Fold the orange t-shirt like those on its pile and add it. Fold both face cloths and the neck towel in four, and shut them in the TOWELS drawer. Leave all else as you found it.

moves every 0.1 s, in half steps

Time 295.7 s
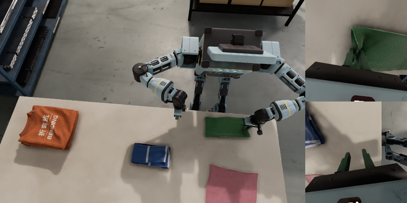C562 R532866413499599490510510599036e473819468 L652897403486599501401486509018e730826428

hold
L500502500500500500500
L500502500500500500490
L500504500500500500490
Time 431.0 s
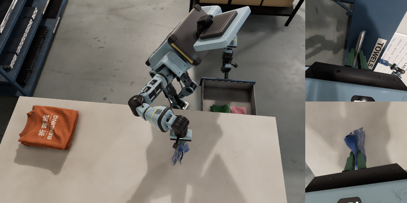C562 R535830355511598486401512512009e472809405 L643934521493534406496406466012e649857624

R574498511498498497500
R574498514498498497500
R575498515496498498500
R576496517496500498500e560526468
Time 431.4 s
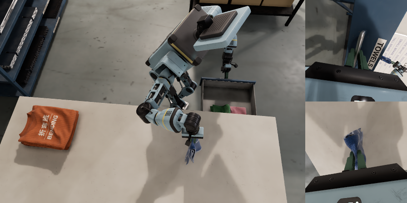C562 R552830358512598484402514510009e484816397 L643934521493534406496406466012e649857624

R576498521498500497500e561518472
R576498521498498497500e563514475
R575500523498498497500e561512479
R576498524498498497500e554498484
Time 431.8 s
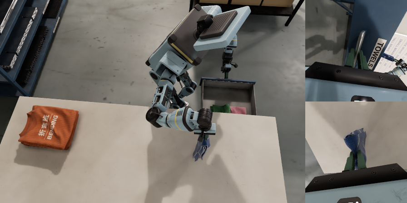C562 R568829363514597483402516510009e498820391 L643934521493534406496406466012e649857623

R573500526498498497500e549490487
R571500527497498495500e546486489
R571500527e547484491
R569498529498500497500e546480494
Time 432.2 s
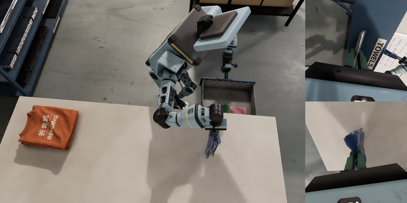C562 R584829369516597481402518509009e509817389 L643934521493534406496406466012e649857624

R568498530498498497500e544482495
R559500528498498497500e541482497
R535502517e521490498
R513498506
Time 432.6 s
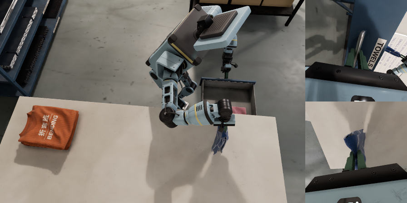C562 R595829373517596480402519508009e517813388 L643934521493534406496406466012e649857623

hold
hold
R523498513498500497500
R549500527e538494499
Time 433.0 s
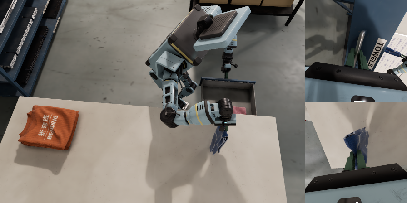C562 R598829375519596479402521508009e518814388 L643934521493534406496406466012e649857624

R558500534498498497500e546484501
R554500534499498496500e537484502
R550500536
R551502541502498496500
